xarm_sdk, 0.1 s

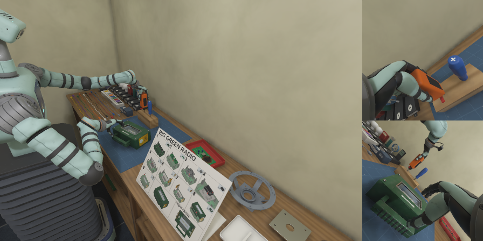R 381 -17 127, 40 14 -90, 85 32 43, 69, tips 12 -1 104, 18 81 105, 3 81 105. L 647 209 187, -2 -6 -100, -97 -23 3, 46, tips 4 -12 106, 23 -71 109, 0 -70 111. Base. Camera 198 -950 738, 48 71 -51, 84 -54 4
right.set_servo_cartesian([380.7, -16.8, 127.3, 154.8, 0.5, 110.5])
right.set_gripper_position(729)
right.move_thumb(12.3, -1.2, 104.3)
right.move_index(17.5, 80.6, 105.3)
right.move_middle(3.3, 80.5, 105.3)
left.set_servo_cartesian([646.9, 209.4, 187.3, 178.2, -2.9, -76.6])
left.set_gripper_position(483)
left.move_thumb(4.3, -11.9, 106.5)
left.move_index(22.9, -70.6, 108.5)
left.move_middle(0.0, -70.0, 111.5)
base.move(0.0, 0.0, 0.0)

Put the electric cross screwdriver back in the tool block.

right.set_servo_cartesian([383.5, -32.3, 136.4, 154.9, 0.5, 110.4])
right.set_gripper_position(731)
right.move_thumb(12.3, -1.6, 104.3)
right.move_index(17.5, 80.9, 105.3)
right.move_middle(3.4, 81.0, 105.3)
left.set_servo_cartesian([647.3, 209.5, 197.2, 178.3, -2.9, -76.6])
left.set_gripper_position(716)
left.move_thumb(10.9, 7.4, 103.5)
left.move_index(18.2, -78.0, 102.5)
left.move_middle(3.1, -78.5, 105.8)
